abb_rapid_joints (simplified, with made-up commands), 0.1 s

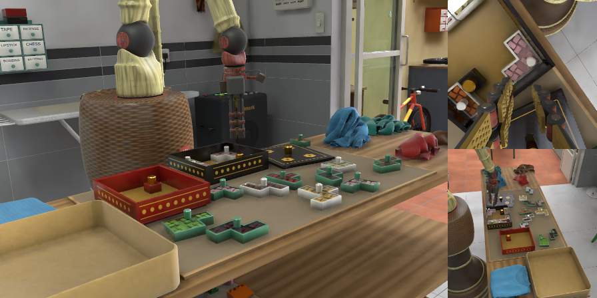R joints 4 5 39 116 12 23 134, 404 0 111, -4 9 -100, -51 86 10, 27. Torso joints 273. Base. Camera 1042 -1245 398, -47 85 -24, 88 47 -4
MoveAbsJ [3.7,4.9,38.6,116.2,12.2,23.5,134.2], v10, fine, tool0;
g_MoveTo 27.4;
Set_torso [273.2];
Set_base [0.0,0.0,0.0];

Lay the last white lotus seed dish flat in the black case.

MoveAbsJ [2.0,11.2,36.5,107.2,8.3,27.4,125.2], v400, fine, tool0;
